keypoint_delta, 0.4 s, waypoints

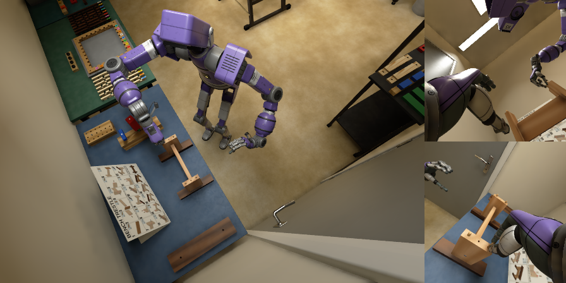R -332 1081 433, 0 100 0, 50 0 -86, 0, tips 15 37 124, 16 56 125, 6 45 64, -10 42 57. L 32 1179 413, -86 -1 -52, 2 100 -5, 87, tips 15 4 124, 21 -98 125, 4 -98 125, -12 -98 122. Base. Camera 2111, -6 93 36, 100 6 0

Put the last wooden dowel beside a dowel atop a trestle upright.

R500505500t501503499i501496499m500500500r500499500 L500500500500504499500495499t500500500m500500500r500500500
